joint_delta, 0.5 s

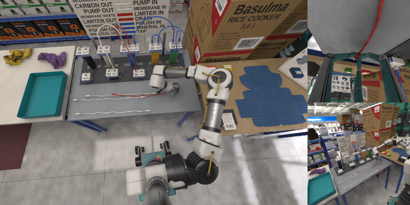R joints 117 28 -127 94 -100 93 -104, 584 -277 818, 11 -63 -77, 95 -15 26, 4, tips 0 -14 198, 3 4 196, -5 4 197. Torso joints 241. Base. Camera 157 -15 1738, 35 -5 -93, -16 -99 0

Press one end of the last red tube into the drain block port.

R511477531514449495739544t500540481i480468483m527471480 B500500500
